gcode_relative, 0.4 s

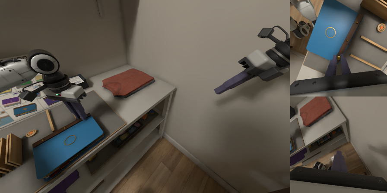R 457 -343 186, 31 33 -89, 10 -94 -31, 0. L 458 273 68, 0 0 -100, 24 97 0, 16. Base. Camera 154 -6 437, 75 -5 -66, -7 -100 0

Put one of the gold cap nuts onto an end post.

T1 G91 G1 X0.0 Y0.0 Z0.0 A0.0 B0.0 C0.0 S0.2
T2 G91 G1 X0.0 Y-0.4 Z-0.1 A-0.4 B0.2 C-18.4 S0.0
